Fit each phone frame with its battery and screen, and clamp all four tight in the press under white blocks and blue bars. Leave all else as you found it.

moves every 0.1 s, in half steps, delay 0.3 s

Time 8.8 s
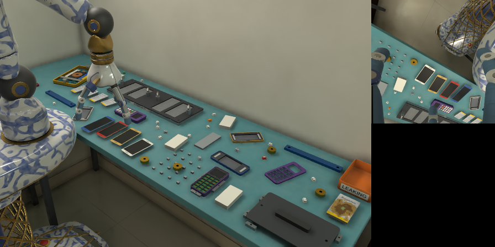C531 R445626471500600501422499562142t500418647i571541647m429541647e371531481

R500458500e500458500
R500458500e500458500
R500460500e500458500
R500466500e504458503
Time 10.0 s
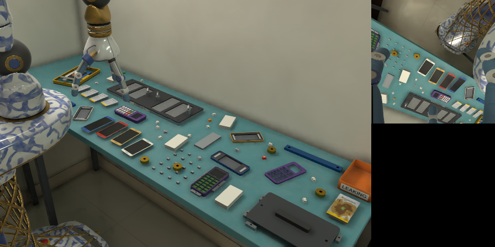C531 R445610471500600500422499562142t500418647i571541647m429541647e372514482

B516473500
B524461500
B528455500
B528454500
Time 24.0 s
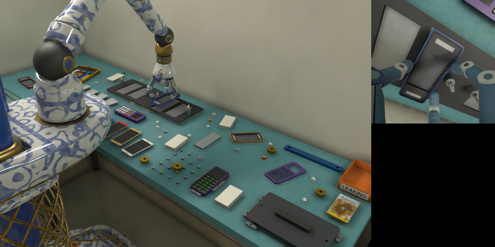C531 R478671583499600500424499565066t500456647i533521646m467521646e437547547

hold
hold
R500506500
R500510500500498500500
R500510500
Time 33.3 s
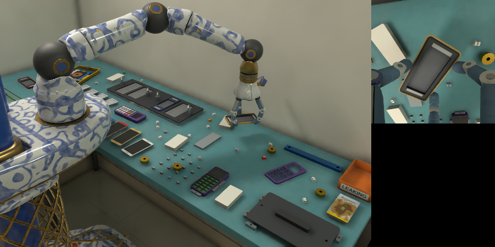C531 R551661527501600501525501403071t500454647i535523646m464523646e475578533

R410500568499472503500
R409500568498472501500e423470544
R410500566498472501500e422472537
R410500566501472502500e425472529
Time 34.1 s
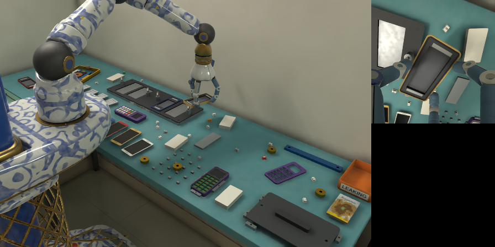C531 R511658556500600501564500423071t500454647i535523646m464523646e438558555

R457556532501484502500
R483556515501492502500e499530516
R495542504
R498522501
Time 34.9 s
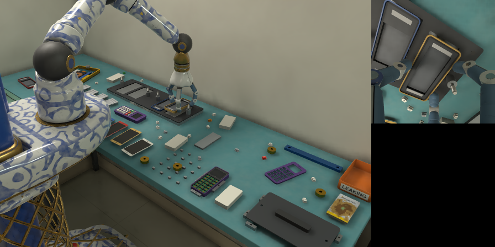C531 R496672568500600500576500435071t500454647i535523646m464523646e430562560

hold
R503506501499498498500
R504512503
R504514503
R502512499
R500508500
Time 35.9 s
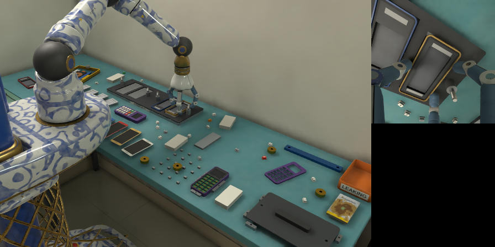C531 R497675568500600500577500436071t500454647i535523646m464523646e431564560

Rt500499500i505500500m495500500
Rt500497500i507502500m493502500
Rt500497499i507502500m493502500
Rt500497500
Rt500499500
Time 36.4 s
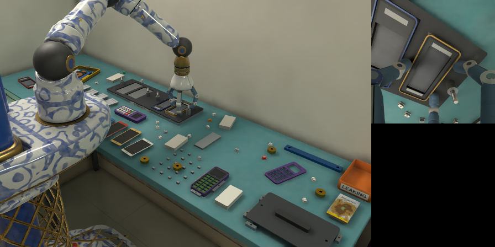C531 R496675568500600500577500436075t500452647i538523646m462523646e431564560

hold
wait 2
R500490500
R500478500
R499462498
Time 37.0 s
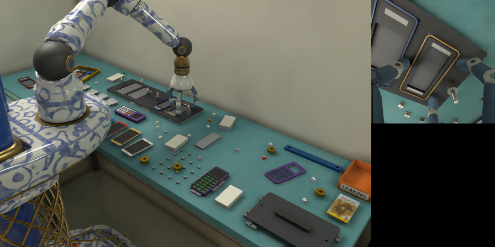C531 R496675568500600500577500436084t500450647i543525646m457525646e431564560

R501450497
R502442499
R500444500
R500456500
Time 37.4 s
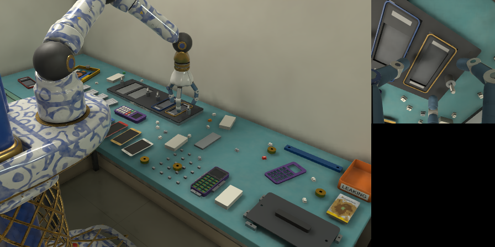C531 R496668568501600500577500436084t500450647i543525646m457525646e429560559

R500470500
hold
R500496500
hold
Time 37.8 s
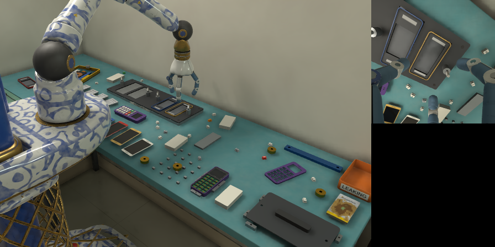C531 R496659568501600500577500436084t500450647i543525646m457525646e427555557

hold
B499502500
B496507500
B491514500
B487521500
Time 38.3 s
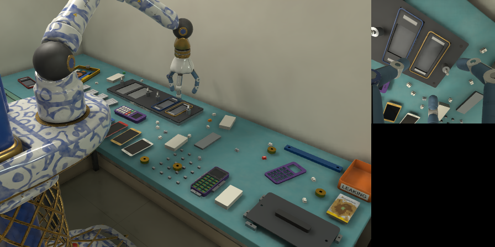C531 R496658568500600500577500436084t500450647i543525646m457525646e427554556

B483528500
B481533500
B479535500
B478536500
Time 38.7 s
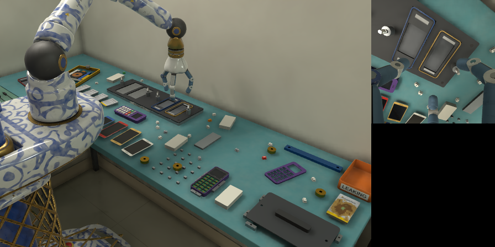C531 R487658569500600500577500436084t500450647i543525646m457525646e417554558

B478536499
B479535499
B481531500
B484526500
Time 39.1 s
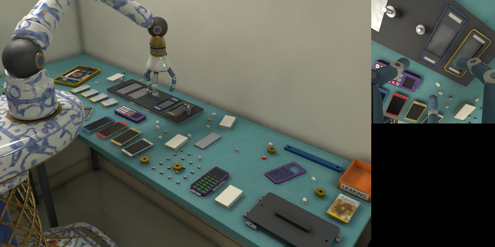C531 R471658571500600500577500436084t500450647i543525646m457525646e404554559

B488520500
B492513500
hold
hold
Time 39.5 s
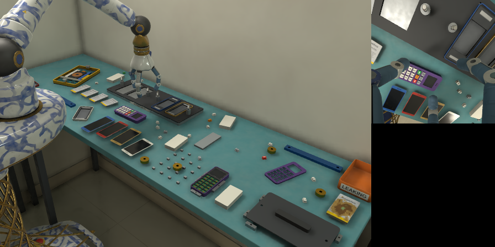C531 R455658573501600500577500436084t500450647i543525646m457525646e386554561

hold
hold
hold
hold
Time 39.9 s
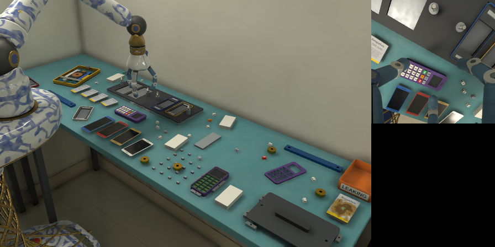C531 R454658573500600500577500436084t500450647i543525646m457525646e385554562

hold
R470500512500492500500
R441500526500482500500
R414498539500474500500
R401498543500470500500
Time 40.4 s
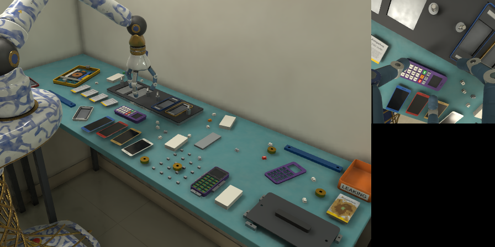C531 R454658573500600500577500436084t500450647i543525646m457525646e385554562

R396500546500468500500e426480493
R394500547500468500500e426484493
R392498548499468503500e431486491
R394498547499468503500
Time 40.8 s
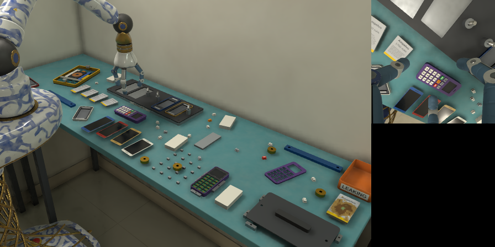C531 R438658580501600500586500450084t500450647i543525646m457525646e373549561

R396500546500468500500
R394500547500468500500
R396500546501468502500
R394500547501468502500e446502488
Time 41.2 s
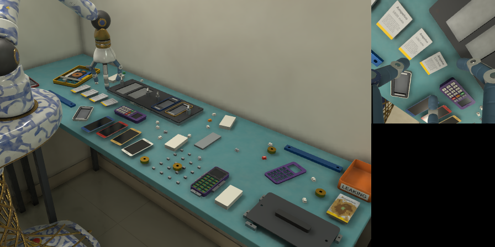C531 R415658590500600500596500471084t500450647i543525646m457525646e358546559

R394498547500468500500
R392498548498468501500
R396500546499468503500
R397500545501468502500
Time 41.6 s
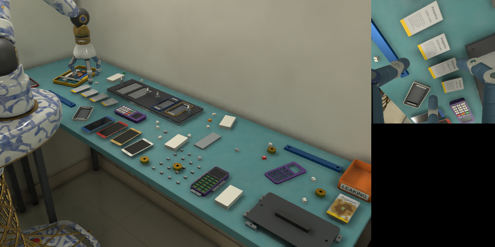C531 R393658600500600500600500495084t500450647i543525646m457525646e346545555

R394500547501468502500e456518492
R394500547500468500500
R396500546500468500500
R396498546501468502500
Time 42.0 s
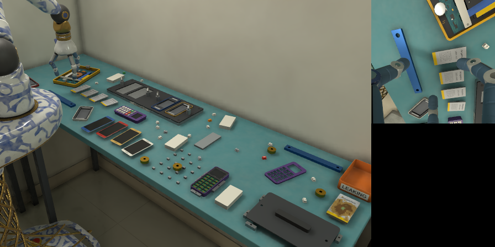C531 R367658611500600500598500522084t500450647i543525646m457525646e334548553

R394500547501468502500
R394502547501470502500
R396508548501470502500e470546512
R401518543501468502500
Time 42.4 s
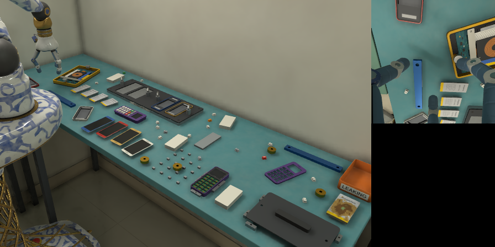C531 R345658620500600499590500544084t500450647i543525646m457525646e327554554

R418542537501470502500
R442562528503476501500
R469562515503486501500
R491546504
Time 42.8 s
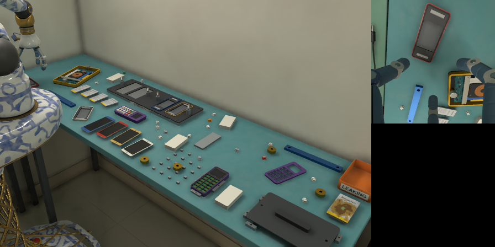C531 R323661630501600499577500564084t500450647i543525646m457525646e321566557

R503526501
hold
R500500500
hold
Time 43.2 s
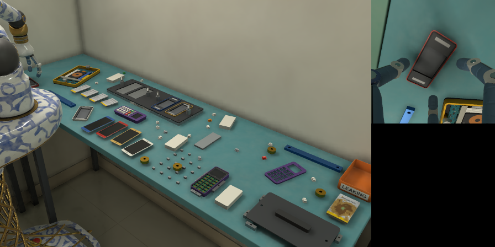C531 R317672632501600500571500570084t500450647i543525646m457525646e321573560

hold
hold
R500514500
R500526500
R501530502
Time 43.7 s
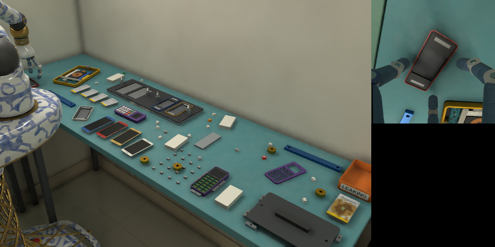C531 R317673633500600500571500570084t500450647i543525646m457525646e321573560

R501524502
R499518503
R498512501
hold
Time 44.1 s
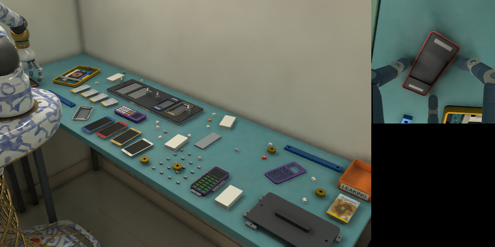C531 R317678633500600500571500570084t500450647i543525646m457525646e321577562

hold
R502502499498498501500
Rt500505500i496497500m504497500
hold
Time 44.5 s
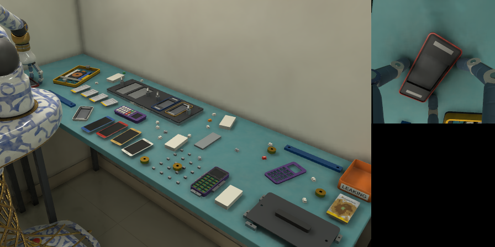C531 R317680633500600500571500570084t500450647i543525646m456525646e321578562

Rt500505500m505498500
Rt500505500i496498500m504498500
Rt500500499i496498500m504498500
Rt500499500m500500501
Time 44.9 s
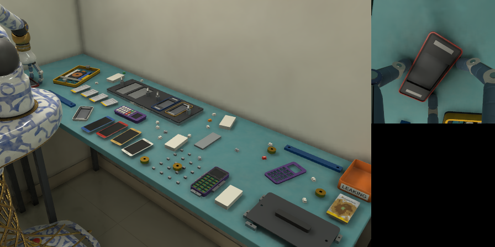C531 R317680633500600500571500571080t500453647i542524646m458524646e321578562

Ri496497500
Ri496497500m499500500
R500502500i496497500
Rt500503500i497498500m504497500
Rt500507499i493496499m509495499
Rt500509498i491495498m511494498
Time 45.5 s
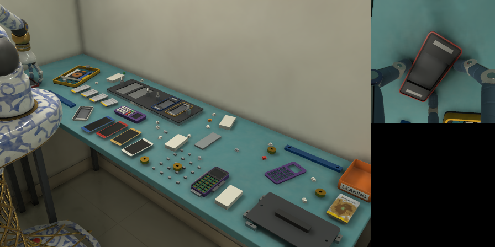C531 R317680633500600499571500571076t500453647i538522646m460523647e321578562

Rt500510498i491494498
Ri492494499m508494499
Rt500509499m506494499
hold
hold
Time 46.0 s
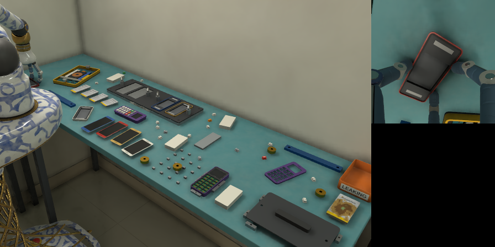C531 R317680633500600499571500571067t500455646i533522646m467522646e321578562

Rt500508499i496495499m504495499
R500500500t500507499i497496499m502496499
R500494500i498496499
R500486500t500506500i498496500m501497500
R500472500i499496500
R502460499m501497500
R502444499
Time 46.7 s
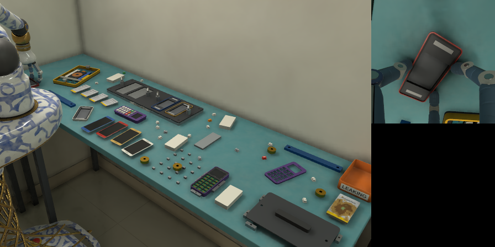C531 R317679633500600499571501571066t500455646i532522646m467522646e321578562

R506436499500496500500e499464485
R534432497500482500500t500505499m501497500
R565436493500466500500i499497500
R591454490500458500500
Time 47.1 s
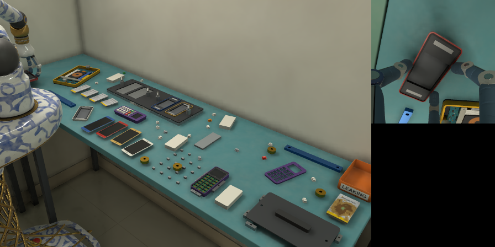C531 R317668633500600500570501571067t500455647i533522646m467522646e322571560

R603478488500458500500
R608492488500458500500
R609498487499458498500
R608500488499458498500e552482511
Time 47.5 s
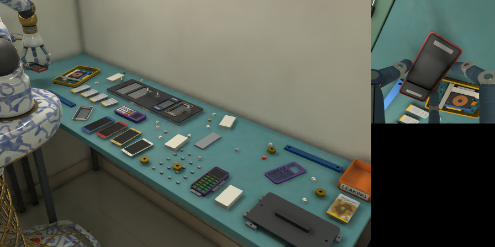C531 R334659631499600500548500588067t500454647i533522646m467522646e330559559

R608500488498458501500e554486512
R609500487500458500500
R609500487499458498500
R609498487499456498500
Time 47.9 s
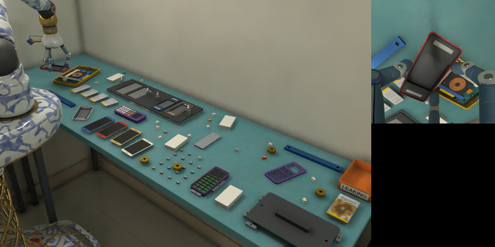C531 R355658629499600500523500597067t500454647i533522647m467522646e339555560

R609498487500456500500
R609500487500458500500
R609500487499458498500
R608500488499458498500
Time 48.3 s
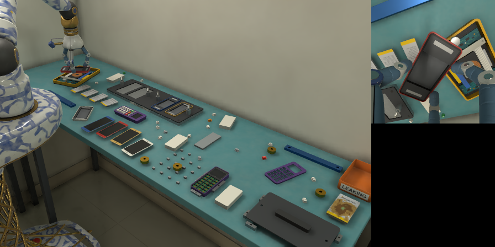C531 R381658626499600500487500599067t500454647i533522647m467522646e356552563

R608500488500458500500e565510502
R609500487500458500500e565514502
R609500487500458500500
R608508488500458500500
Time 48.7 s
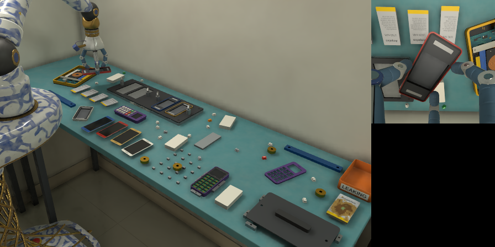C531 R401659624500600499461501592067t500454647i533522647m467522646e368552563

R601520489502460499500
R578540491502466499500
R550556494502474499500
R523554498
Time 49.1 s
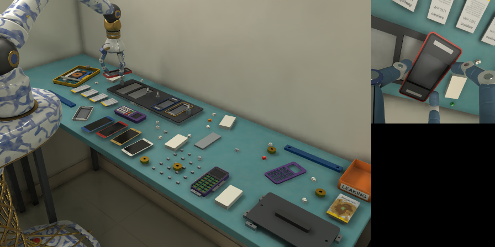C531 R424660622499600499434500575067t500454647i533522647m467522646e383556564

R506542499499496498500
R499522498
hold
hold
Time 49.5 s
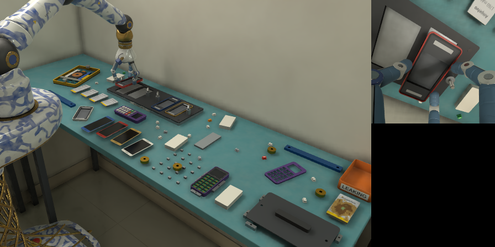C531 R433672621499600499423500564067t500454647i533522647m467522646e393566565

R498500501
hold
R499504498503500501500
R501510497
R501512497503502501500
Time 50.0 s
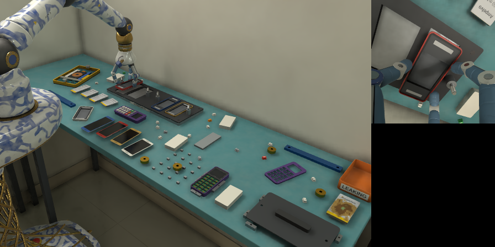C531 R433672621500600499423501564067t500454647i533522647m467522646e393566565

R500510500
R499508498
R500506500
R500502500
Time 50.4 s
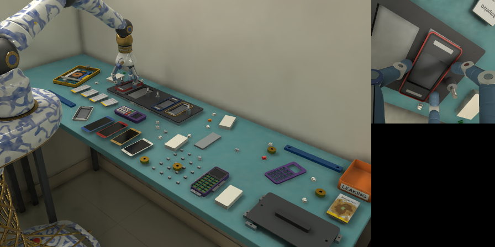C531 R433674620499600500424499565067t500454647i533522647m467522646e394567565

Rm500497499
Rt500503500i501498500m498498500
Rt500499500i506501500m494501500
Rt500497500i509502500m492502501
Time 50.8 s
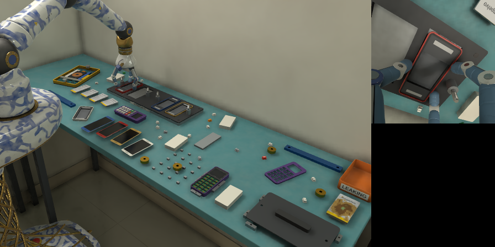C531 R433676620499600501424499565067t500454647i533522647m467522646e394567565

Ri509502500m492502500
Ri505502500
Rm498501500
hold
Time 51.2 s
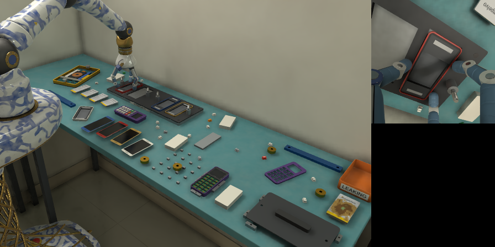C531 R433676620499600501424499565074t500453647i538522647m462522647e394567565

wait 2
R500482500
R500462500t500497500i502502500m498501500
R499446498500502500500t500496500i504502500m497502500e487470491
R497440495500510500500i503502500e483464488
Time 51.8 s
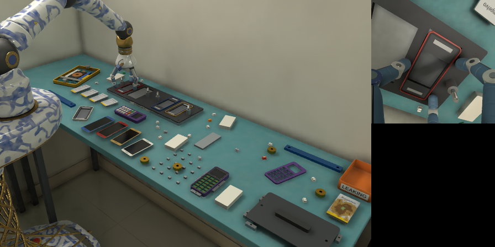C531 R433675620499600501424499565082t500451647i542524647m457524647e394566565

R485444474498534501500t500498500e474450484
R473456453498558501500e463440478
R466472439500570500500e456442477
R463484433500572500500e455446475
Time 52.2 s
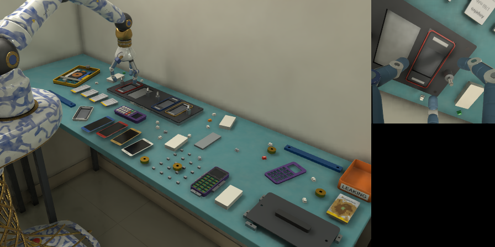C531 R433666620500600501426499567088t500448647i545526647m455526647e391561563

R463492431499572503500e456456479
R464498431499572503500
R463500431498572501500
R463500431498572501500
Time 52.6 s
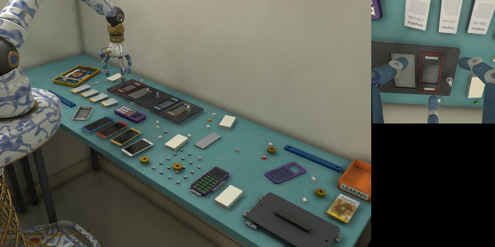C531 R426659608500600502464499593089t500447647i545526647m455526647e383548558

R463500431498570501500
R462500430498570501500
R463500431498570501500
R463502431496570502500e462480481
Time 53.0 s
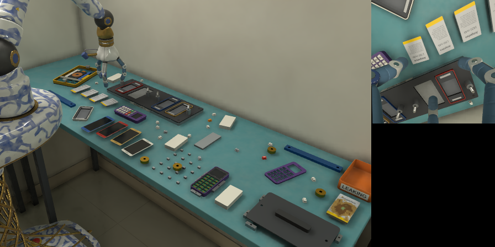C531 R418659592500600502524498597089t500447647i545526647m455526647e372538552

R463504431496572502500e463484482
R462510434498572501500e470486483
R465522437498570501500e479492493
R468534442498570501500e489504505
